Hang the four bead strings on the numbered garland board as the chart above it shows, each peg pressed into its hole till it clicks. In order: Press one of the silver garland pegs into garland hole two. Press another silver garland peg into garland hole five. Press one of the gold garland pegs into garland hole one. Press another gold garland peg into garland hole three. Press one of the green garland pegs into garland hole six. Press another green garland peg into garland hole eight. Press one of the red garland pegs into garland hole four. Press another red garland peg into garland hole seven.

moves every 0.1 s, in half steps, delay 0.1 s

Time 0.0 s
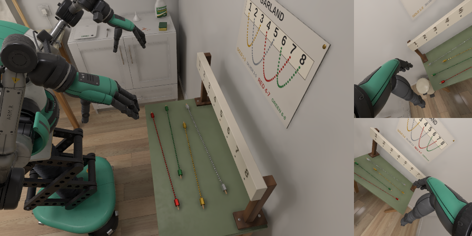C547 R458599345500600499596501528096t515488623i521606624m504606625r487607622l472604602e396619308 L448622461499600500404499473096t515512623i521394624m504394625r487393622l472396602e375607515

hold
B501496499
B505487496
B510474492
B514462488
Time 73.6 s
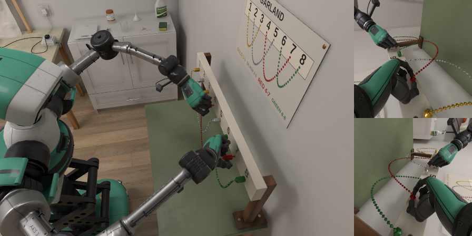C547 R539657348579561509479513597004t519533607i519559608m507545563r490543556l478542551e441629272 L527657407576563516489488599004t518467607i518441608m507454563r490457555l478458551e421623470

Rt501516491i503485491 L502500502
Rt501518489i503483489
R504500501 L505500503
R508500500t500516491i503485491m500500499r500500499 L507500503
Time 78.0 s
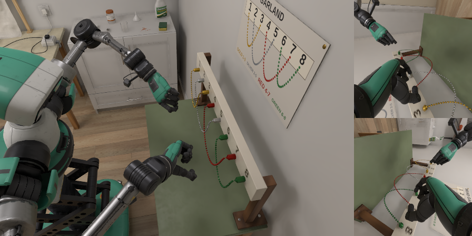C547 R509650338578561508479514597023t517521607i517573608m506544574r490540566l479539559e421632253 L496649407576563516489488599023t517480606i517426607m507457574r490460566l479461559e402617483

hold
hold
hold
hold
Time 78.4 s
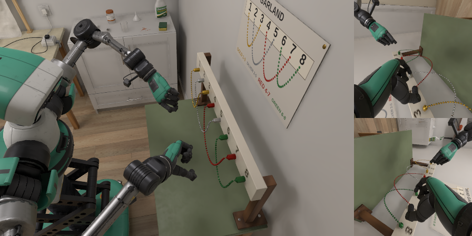C547 R509650338578561508479514597023t517521607i517573608m506544574r490540566l479539559e421632253 L496649407576563516489488599023t517480606i517426607m507457574r490460566l479461559e402617483

hold
hold
hold
hold
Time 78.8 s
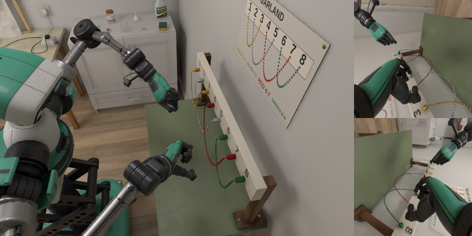C547 R509650338578561508479514597023t517521607i517573608m506544574r490540566l479539559e421632253 L496649407576563516489488599023t517480606i517426607m507457574r490460566l479461559e402617483

done
